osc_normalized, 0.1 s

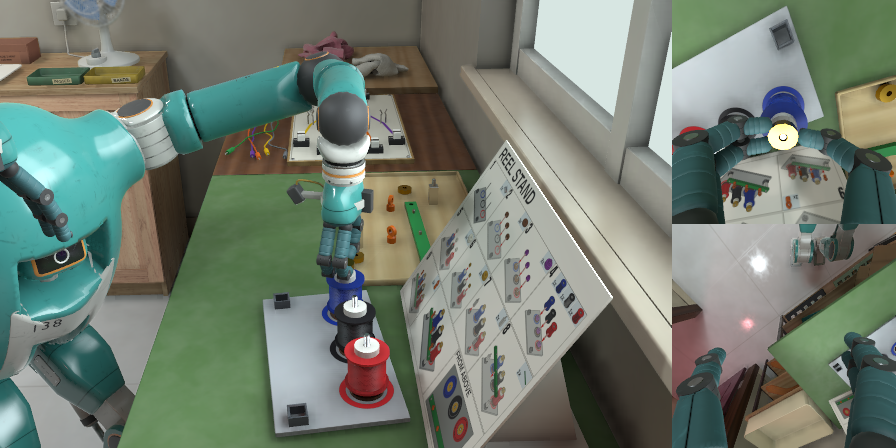R 379 -223 280, 0 0 -100, 0 100 0, 126, tips 0 -75 146, 12 74 147, -12 74 147. L 529 206 91, 0 0 -100, -25 97 0, 24, tips 0 22 130, 12 -20 130, -12 -19 131. Base. Camera 1009 -551 628, -49 74 -46, 84 54 -2

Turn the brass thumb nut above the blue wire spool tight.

[0.000, 0.000, 0.000, 0.000, 0.000, 0.000, -1.00, 0.000, 0.000, 0.000, 0.000, 0.000, 0.000, 0.000, 0.000, 0.000, 0.000, 0.000, 0.000, 0.000, 0.000, -0.120, 0.62, 0.000, 0.009, -0.001, 0.000, 0.000, 0.000, 0.000, 0.007, -0.002, 0.000, 0.000, 0.000]
